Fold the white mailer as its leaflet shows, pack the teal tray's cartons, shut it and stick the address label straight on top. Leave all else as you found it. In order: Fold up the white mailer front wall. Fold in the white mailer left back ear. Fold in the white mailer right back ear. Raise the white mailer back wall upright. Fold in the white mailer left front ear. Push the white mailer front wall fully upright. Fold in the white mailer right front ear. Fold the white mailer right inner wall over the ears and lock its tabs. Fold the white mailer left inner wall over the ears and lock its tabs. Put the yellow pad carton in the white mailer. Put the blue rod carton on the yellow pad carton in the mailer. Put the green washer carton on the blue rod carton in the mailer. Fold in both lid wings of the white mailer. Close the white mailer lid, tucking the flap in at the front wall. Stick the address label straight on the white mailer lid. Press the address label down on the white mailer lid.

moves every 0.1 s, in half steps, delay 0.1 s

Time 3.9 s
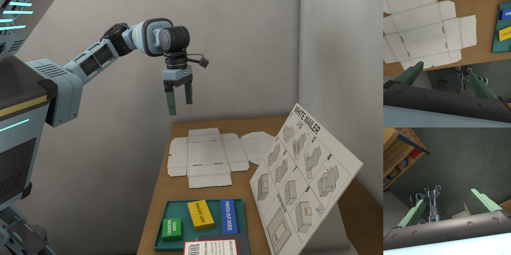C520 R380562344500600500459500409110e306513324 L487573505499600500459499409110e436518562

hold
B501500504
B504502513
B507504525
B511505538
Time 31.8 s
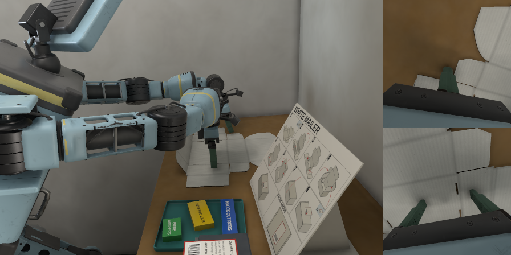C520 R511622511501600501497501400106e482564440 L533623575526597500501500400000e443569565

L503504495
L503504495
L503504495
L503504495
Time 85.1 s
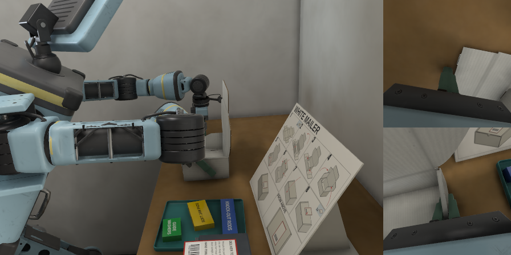C520 R509618480562579501499501400008e492559406 L504624573500600500499500400000e428569584

L502502493
L502502493
L502502493
L502502493
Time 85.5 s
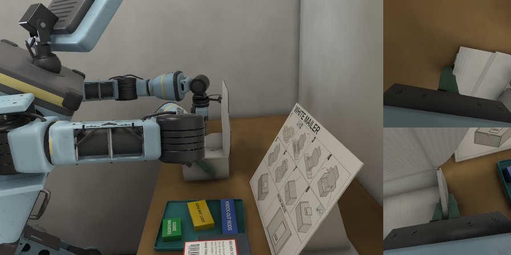C520 R509618480562579501499501400008e492559406 L504624571499600500499500400000e428569584

L502502493
L502502493
L501502489500500500500
L502502500
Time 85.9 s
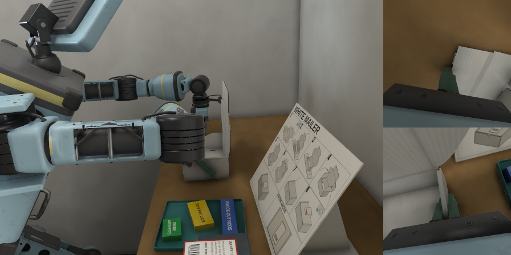C520 R509618480562579500499501400008e492559406 L504624571500600500499500400000e428569583

hold
hold
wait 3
L503502495
L502500491
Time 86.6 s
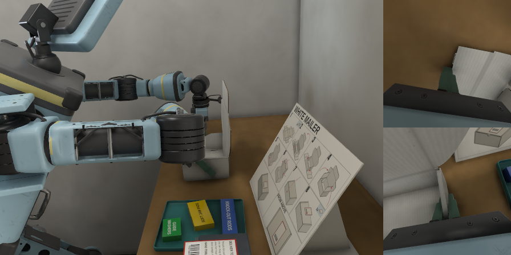C520 R509618480562579501499501400008e492559406 L504624571500600500499500400000e428569583

L501490489
L503476487
L503462481
L502454475
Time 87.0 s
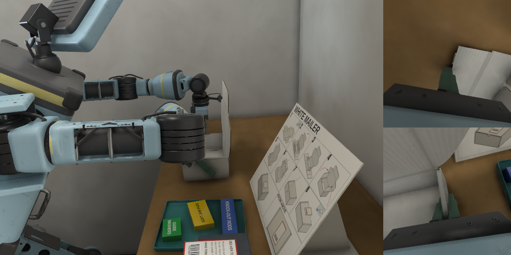C520 R509618480562579500499501400008e492559406 L504621570500600501499501400000e428568584

L502450468
L501458473
L502488508
L502524543
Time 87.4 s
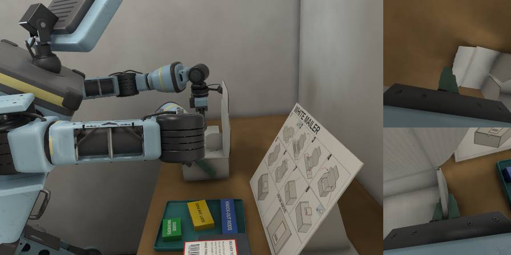C520 R509618479562579500499501400008e492559406 L504611566500600501499501400000e430564583

L502552543
L501564520
L503548495
L503518479e501502498
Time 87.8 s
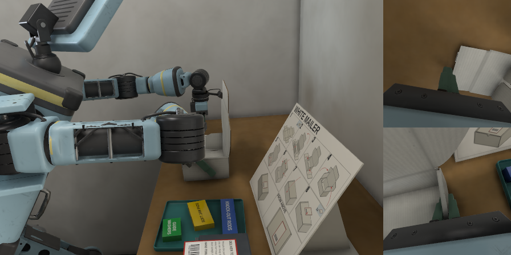C520 R509618479562579500499501400008e492559406 L504620572500600500499500400000e428568584

L502482475
L500454477500500500510
L502442468498500500509
L503442462496500501526
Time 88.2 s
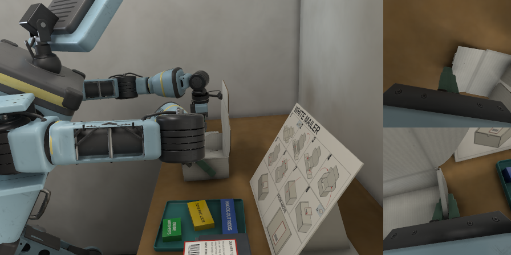C520 R509618479562579500499501400008e492559406 L504618569500600500499500400000e429567584

L503446454492502500500
L502446452488502501540
L501454448484500502527
L502462442482500500526
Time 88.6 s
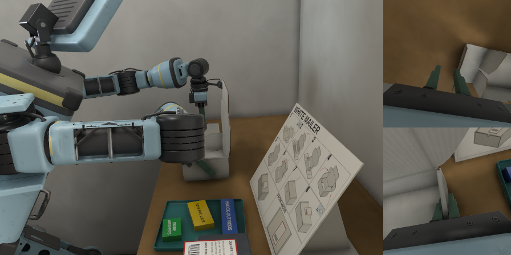C520 R509618479562579500499501400008e492559406 L504605560500600496499496400039e431563582

L503476437484500500500e508494492
L503486437484500500500
L501494440485500500500
L503502448488500501500
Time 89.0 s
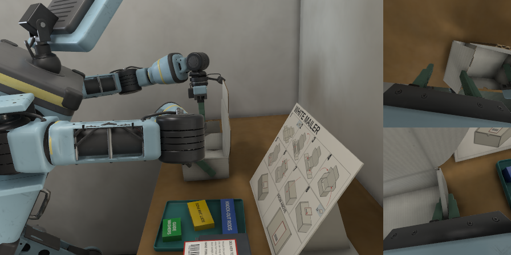C520 R509618479562579501499501400008e492559406 L504598547500599483499483401065e433562580

L502504467
hold
hold
hold
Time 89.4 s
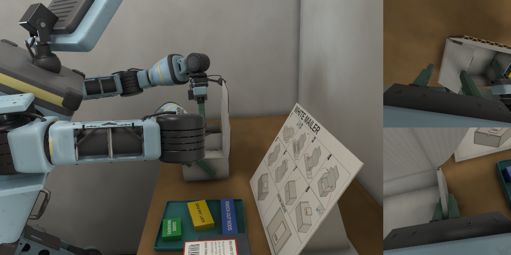C520 R509618479562579500499501400008e492559406 L504598540499597478499478403065e434563579

L503506481495500497500
L505510462492498494500
L506514457492498492500
L507520463491496490500
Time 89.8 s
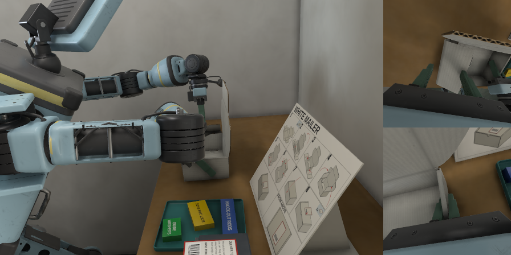C520 R509618479562579500499501400008e492559406 L504599536502597475499475403065e434565579

L509524471492496485500
L511528477496494483500
L513532484499492480500
L514532488502494477495
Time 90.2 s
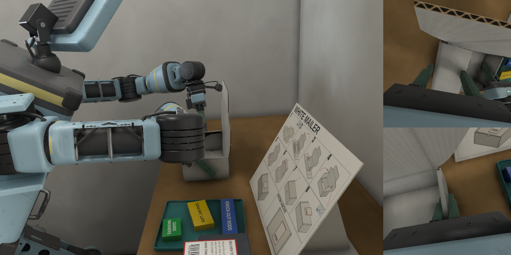C520 R509618479562579500499501400008e492559406 L505603529513594470499470405065e432570580

L513528493511494477500e484510512
L512526497517494477495
L513522501521494476500
L513522501523496478494
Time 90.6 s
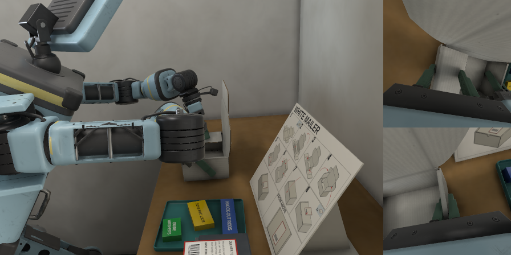C520 R509618479562579500499501400008e492559406 L507609527531592477499476403056e428573583

L513520503526496479500
L511520503526498479493
L510522508528498479500
L511522510526500479497
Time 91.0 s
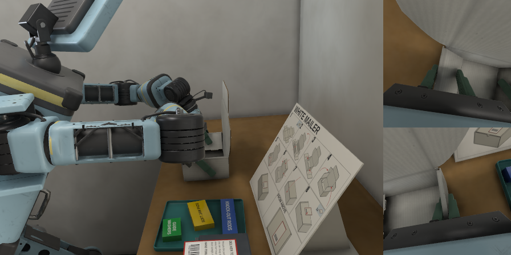C520 R509618479562579500499501400008e492559406 L509612527547588495499495400043e428574583

L514520513523502478500
L514518515519502477490
L509512512509500485485e491504506
L504510507499500496483
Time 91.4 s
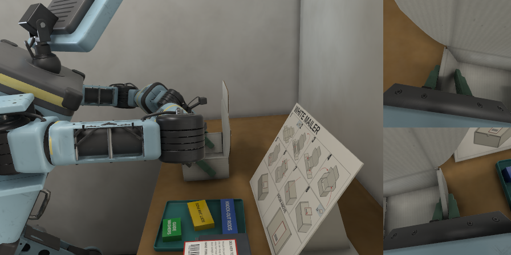C520 R509618479562579500499501400008e492559406 L511616530562578509499512401031e426577583

L504510507492498500500
L503510505490498500490
L503512503488498501491
L503512505486498501491
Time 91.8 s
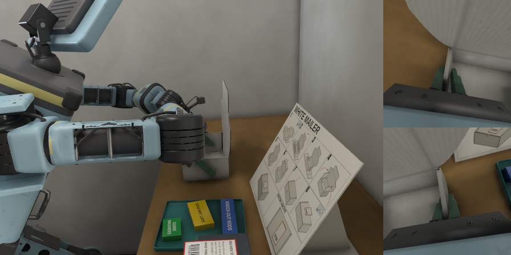C520 R509618479562579500499501400008e492559406 L511615530564577503498506400017e423577585

L503510505490498500492
L503512503498498500494
L502512501502498501495
L502512501502500501495
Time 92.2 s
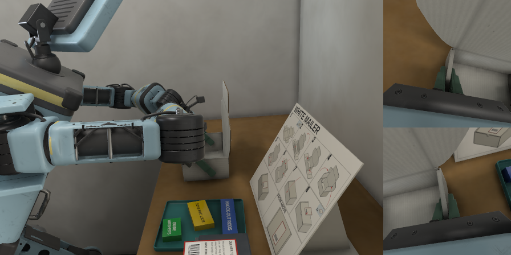C520 R509618479562579500499501400008e492559406 L511615531564577497499498400009e421578587

hold
hold
L502514501500500502508
L502520501
L502526501
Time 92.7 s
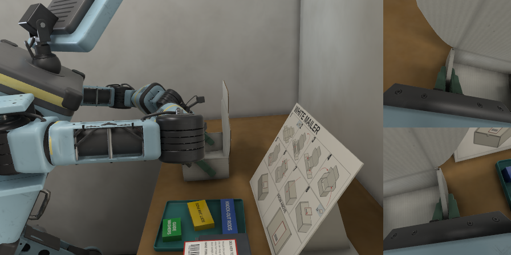C520 R509618479562579500499501400008e492559406 L511615531564576498499498400008e421578587

L502530500
L502534501500500506508
L502536501500500506500
R501530496 L502534501
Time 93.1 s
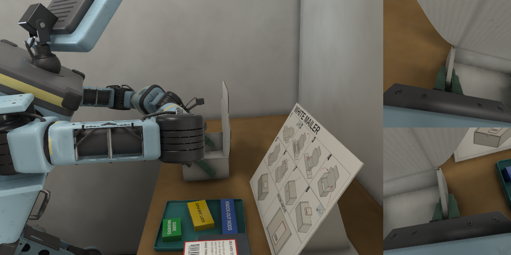C520 R509618479562579500499501400008e492559406 L511617531565576498499499400009e421579586

L502538501
L502538501
hold
hold
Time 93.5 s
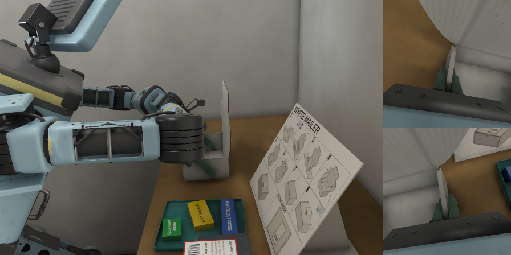C520 R509618479562579500499501400008e492559406 L511618531564577498499499400009e421580586

L504536501500500502509
L504540501
L504544501
L504546501
L504548501
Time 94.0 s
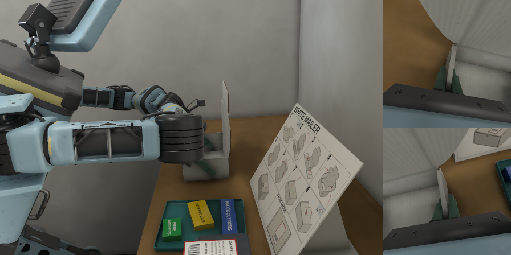C520 R509618479562579500499501400008e492559406 L511619531563578498499499400009e421580586

L504548501
hold
L506548500
L506550500
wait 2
R503514497499498496510 L504522501501498496510
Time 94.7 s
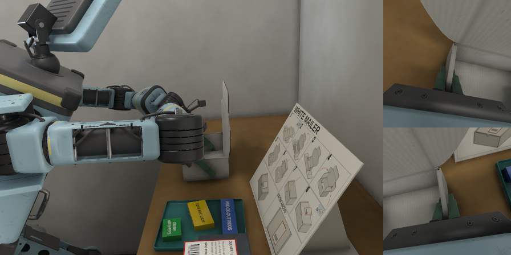C520 R509618479562579500499501400008e492559406 L511619531562578498499499400009e421580586

R504502499499498496509 L503498503501498496512
R504498499 L504492501506500492500
L506492500512500491504
L503494497513498493500
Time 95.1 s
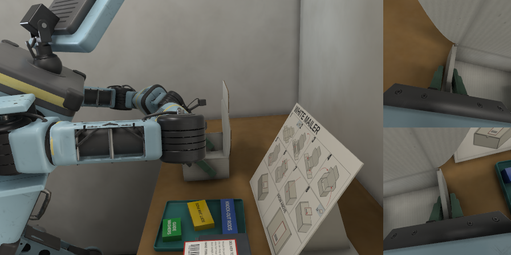C520 R510618479562578499499500400017e492558406 L511618531562578500499501400021e422579586

L502494500513498495504
L502494500514500497500
L502496500512500499496
hold
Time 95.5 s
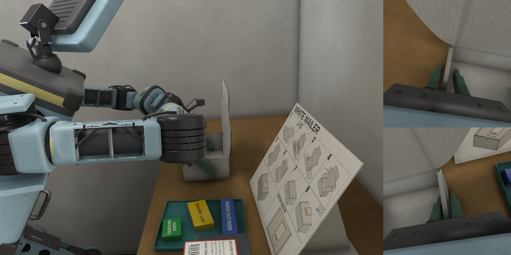C520 R510618479563578500499500400017e492558406 L511617531565576507500510400029e424579584

L500502500498500499488
L500502502491500498500
L500502500487500499485
L500502502484500500500
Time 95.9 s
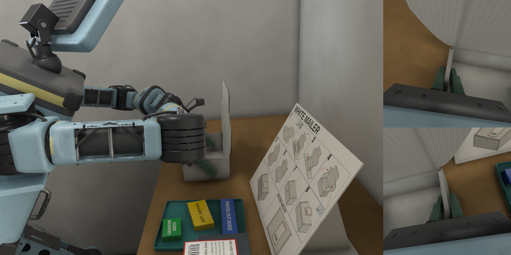C520 R510617479563578500500500400017e492558406 L511616531566575509499512401014e423579584

L501504506484500500500e484498512
L500506508492498500500
L501502504
hold
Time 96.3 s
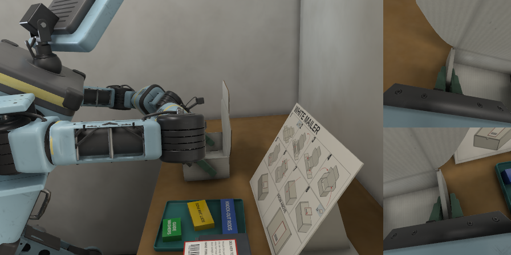C520 R510618479563578500499500400017e492558406 L511616531566575499500499400008e420579587

hold
L500506502500500500507
L500510502
L500516502
L500522502
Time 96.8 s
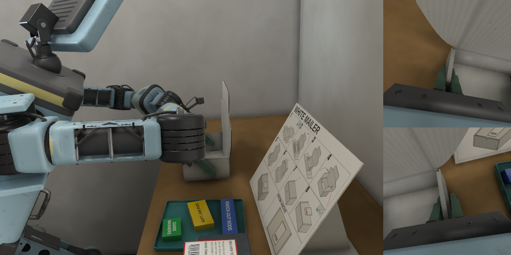C520 R510618479563578500499500400017e492558406 L511616531566575499500499400008e420579586

L500528502
L500532502500500502507
L500536502
L500536502
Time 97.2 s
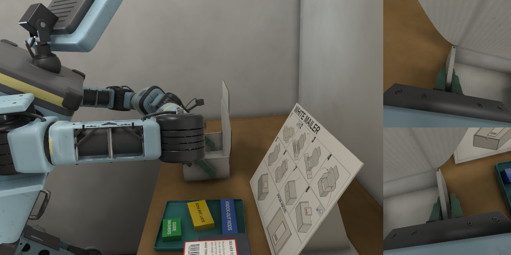C520 R510618479563578500499500400017e492558406 L511618531566575499500499400009e420580586

L500538502
hold
hold
R502500501500500500507 L500514502500502500512
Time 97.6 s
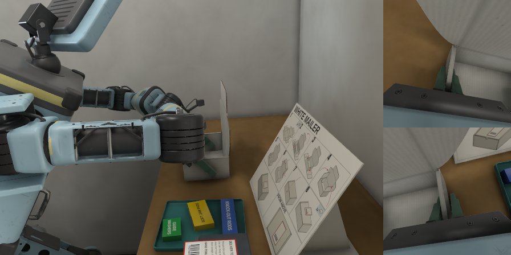C520 R510618479563578500499500400017e492558406 L511618531565576499500499400009e420580586

R500492502500500500511 L500492500500502500519
R494470501 L496464501499500496500
R486446501500498498503 L490440500
R483432498500496500500e500458494 L482432500501504498500
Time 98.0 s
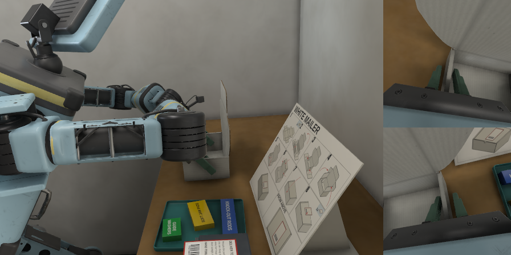C520 R509615479563578500499500400028e492557406 L511615532564576499500499400027e420579587

R482436492499494502512e500456490 L482436502502508501504
R484456484495484503500 L485452506504518507500
R485484473489474507511 L488474509507528511500
R486496468488470511500 L490484511507532511500e491470513
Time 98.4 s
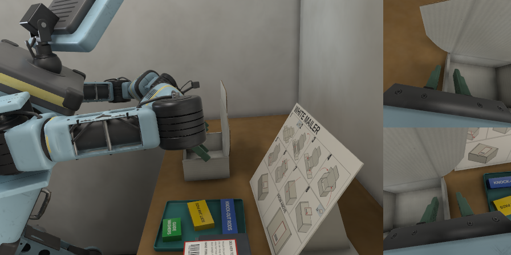C520 R505602477562578503506498400043e492549402 L507602532563577496492501400031e419572590

R485500467488468511511 L490488511507532513500
R487502466488466509500 L491488515509534512500
R487504466488466509504 L489488513509534512503
R489504466488468511500 L489488513507534513500
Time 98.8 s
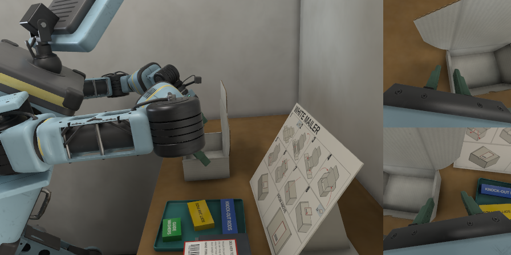C520 R502602469554584511534490407070e491547390 L504598535552584485464506407031e417567592

R489502466488468511500 L489488513507534513504
R491504465488468509500e487490450 L489488513509534512500
R493506465488468509500e486490452 L489488513510532514500
R495506464486466512500e484490454 L489486515510534514500
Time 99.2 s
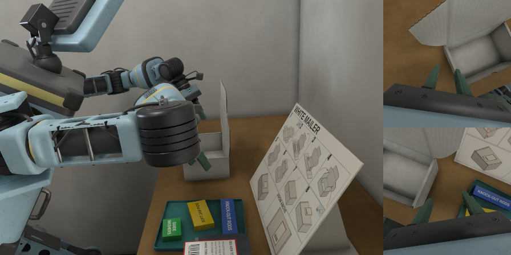C520 R500602462545588515555486417070e488545379 L502596538541589479443506418036e417563593

R495504464486466512500e485496456 L487488516507534513500e505490497
R495506464488468509500e484500459 L487488516507532513500e509484496
R495508464488468509500 L487490516509532512503
R495504464488466509500 L489484515509534512500
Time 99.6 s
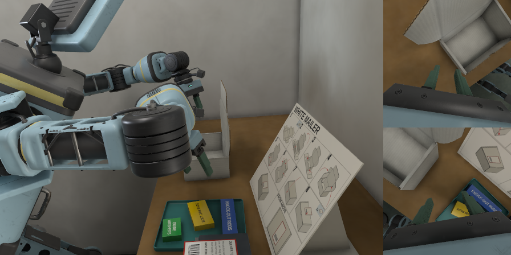C520 R499603454534593516575484436070e485545369 L499593541526593476424504435036e420560592

R495504464488466511500 L487488516509534512503
R495504464488468511500 L487486516509534512500
R495504462488468509500 L489488515507532513500
R497506462488466509500 L494492510504518507500
